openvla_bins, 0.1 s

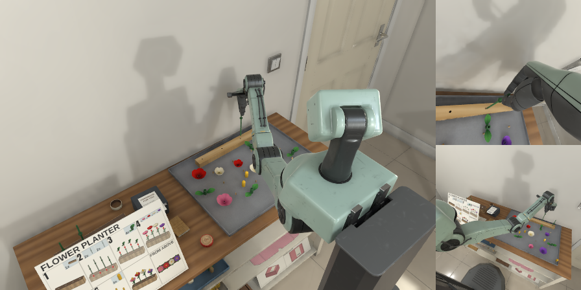R 115 -162 1674, 1 74 67, -11 -66 74, 0, tips 20 46 149, 22 67 150, 8 52 83, -13 49 73. Base. Camera 1215, -1 -74 -67

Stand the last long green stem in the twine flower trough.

127 128 127 128 128 128 0 128 128 128 128 128 128 128 128 128 128 128 128 128 128 128
